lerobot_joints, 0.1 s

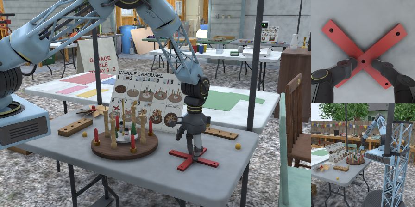R joints 50 54 31 101 -42 37 -52, 660 -304 31, 1 1 -100, 54 84 1, 28, tips 0 -24 176, 30 124 158, 0 28 179, -30 125 157. Torso joints 488. Base. Camera -179 -978 578, 65 69 -30, 72 -69 -1
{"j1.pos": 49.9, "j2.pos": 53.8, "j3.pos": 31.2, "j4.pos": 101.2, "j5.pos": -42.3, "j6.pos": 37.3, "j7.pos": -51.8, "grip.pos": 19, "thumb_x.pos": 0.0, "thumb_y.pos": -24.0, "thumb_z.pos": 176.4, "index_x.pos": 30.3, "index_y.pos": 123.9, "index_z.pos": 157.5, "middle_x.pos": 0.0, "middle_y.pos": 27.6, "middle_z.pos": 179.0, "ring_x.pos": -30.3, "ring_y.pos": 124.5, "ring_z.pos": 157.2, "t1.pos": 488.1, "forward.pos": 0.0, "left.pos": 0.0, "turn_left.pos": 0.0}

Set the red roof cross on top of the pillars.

{"j1.pos": 51.1, "j2.pos": 52.9, "j3.pos": 32.9, "j4.pos": 101.5, "j5.pos": -42.5, "j6.pos": 38.6, "j7.pos": -51.6, "grip.pos": 9, "thumb_x.pos": 0.0, "thumb_y.pos": 5.0, "thumb_z.pos": 162.4, "index_x.pos": 30.3, "index_y.pos": 116.9, "index_z.pos": 163.5, "middle_x.pos": 0.0, "middle_y.pos": -17.4, "middle_z.pos": 156.0, "ring_x.pos": -30.3, "ring_y.pos": 115.5, "ring_z.pos": 164.2, "t1.pos": 488.2, "forward.pos": 0.1, "left.pos": 0.0, "turn_left.pos": 0.0}
